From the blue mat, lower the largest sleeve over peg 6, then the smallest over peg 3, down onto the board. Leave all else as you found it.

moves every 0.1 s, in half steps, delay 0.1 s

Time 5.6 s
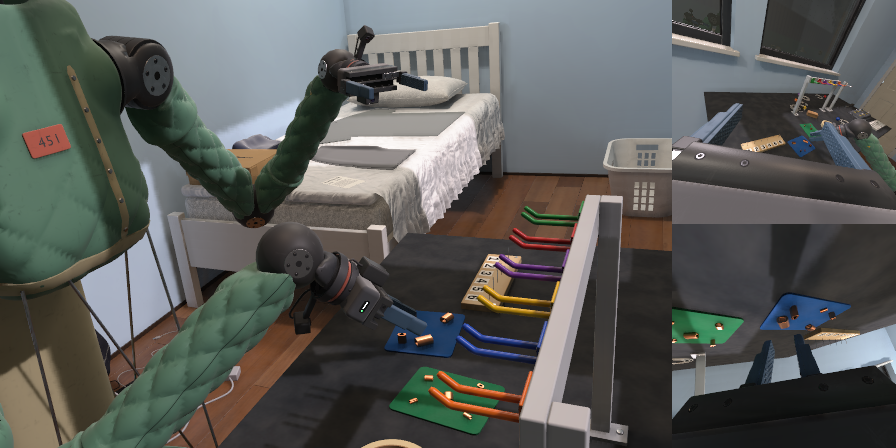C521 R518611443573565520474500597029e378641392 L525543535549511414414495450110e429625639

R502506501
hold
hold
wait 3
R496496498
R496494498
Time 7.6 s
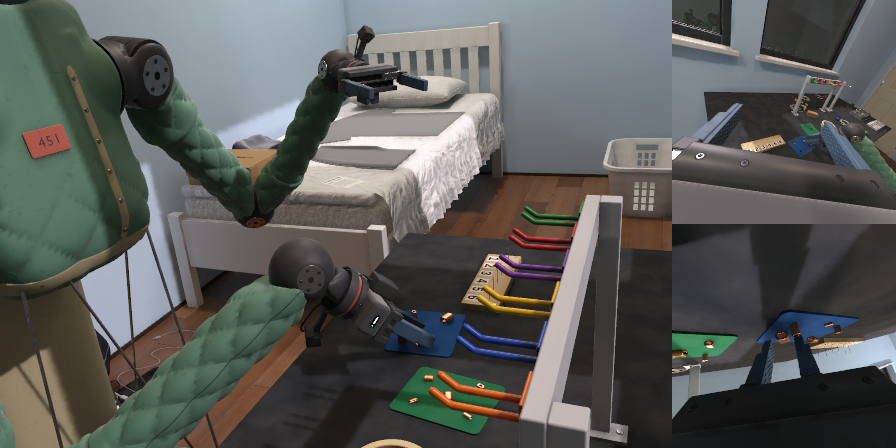C521 R520618445573565520474500597029e377642394 L525543535549511414414495450110e429625639

R500500500
hold
R498498499500500500496
R498498499
hold
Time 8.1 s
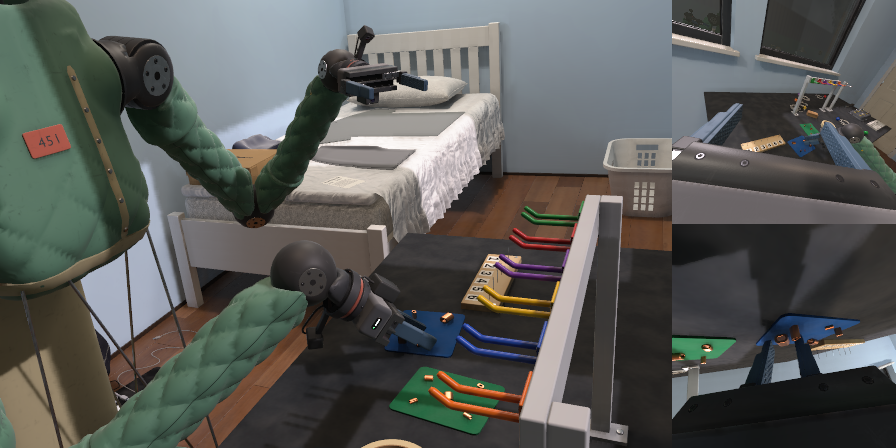C521 R521618445573565520474500597028e377642394 L525543535549511414414495450110e429625639

R498496499500500500496
R498496499
R498496499500500500496
hold
R498498499501500498496
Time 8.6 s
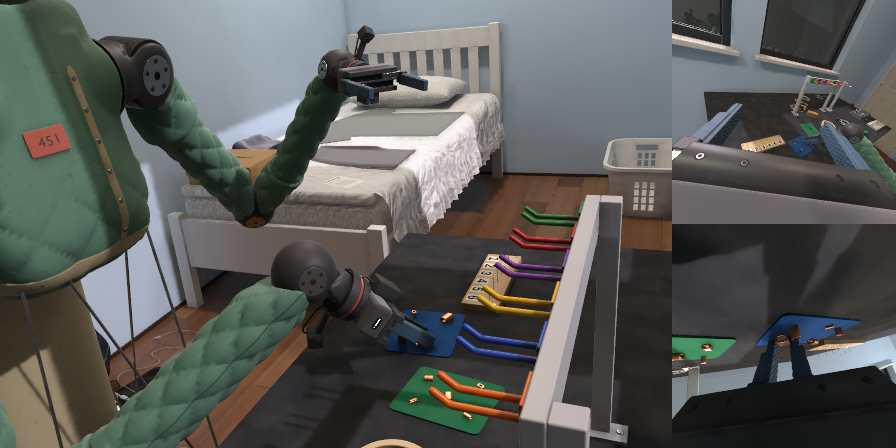C521 R521618445573566520474500597017e378642394 L525543535549511414414495450110e429625639

hold
R498498499500500500500
hold
hold
R498490499
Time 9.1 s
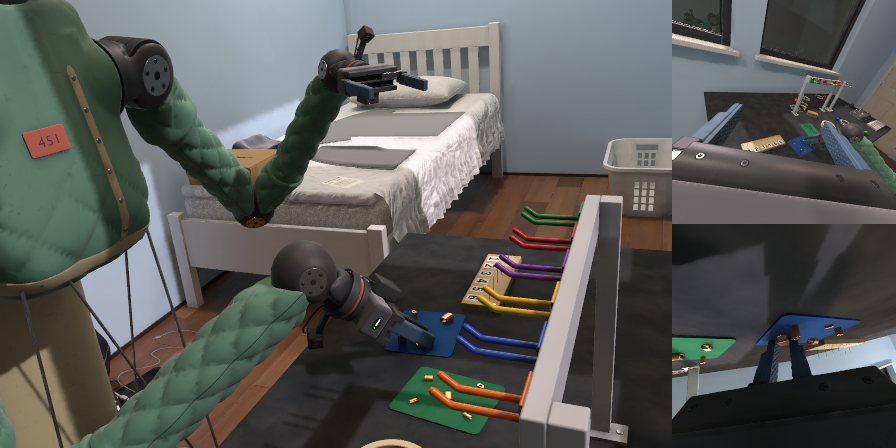C521 R521618445573565520474500597016e377642394 L525543535549511414414495450110e429625639

R498480499498500499500
R497468501492494498500
R497462503484488497500
R500456504470478493500
R503456508458468492500
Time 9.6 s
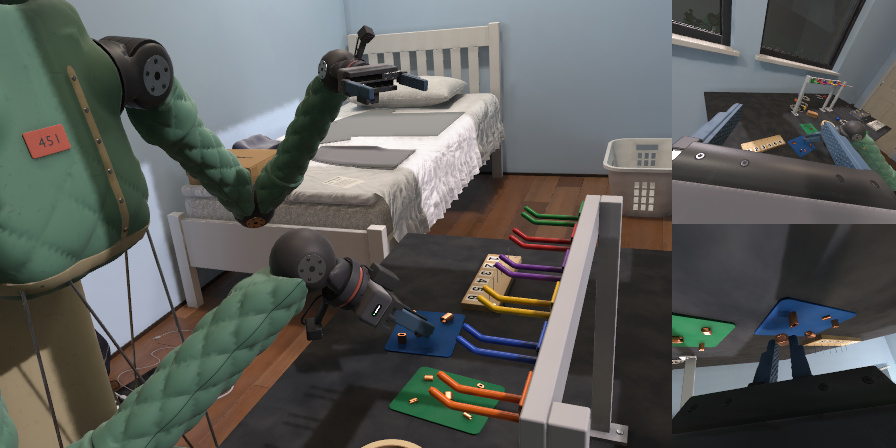C521 R521613446573566519470506595016e381640391 L525543535549511414414495450110e429625639

R511458514445458490500
R518464519436452491500
R524472524431446493500e577422438
R525482527433446493500
R525492527432444495500
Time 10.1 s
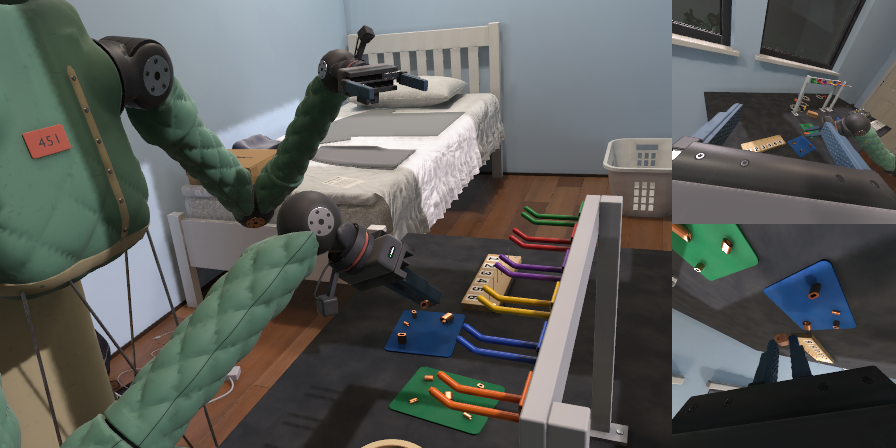C521 R525604450572568512442551563016e396623374 L525543535549511414414495450110e429625639

R523494526432444495500
R524498524433444498500
R524498524432442500500
R525498522432442500500
R524498524434440500500
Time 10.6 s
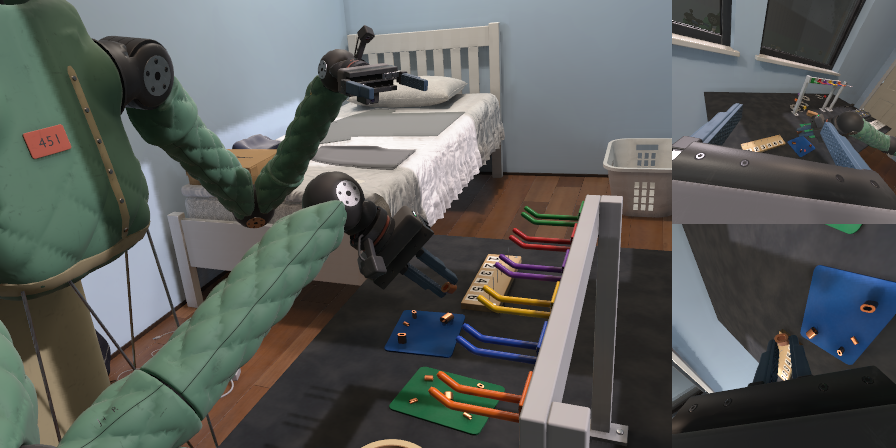C521 R532604457570571505430570489016e414601363 L525543535549511414414495450110e429625639

R526496525433440502500
R527496523434440505500e568412500
R528496521438444505500
R526496521445448505500
R524496520453454507500
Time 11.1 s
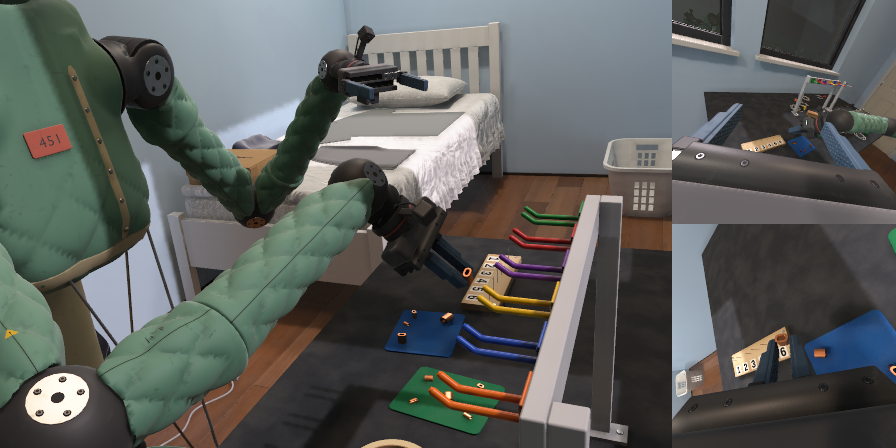C521 R539605463568573498454541421016e431578361 L525543535549511414414495450110e429625639

R524498520457458507500
R522500519464466506500
R519504515472472505500
R515510511479480503500
R509514509486486502500
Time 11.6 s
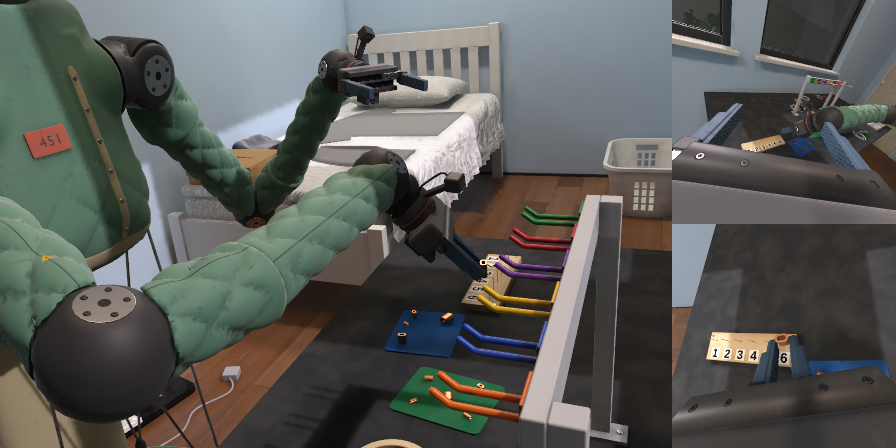C521 R546605468565576494484507402016e442562364 L525543535549511414414495450110e429625639

R503512503
R499510502498496499500
hold
R498500499500500500500
hold
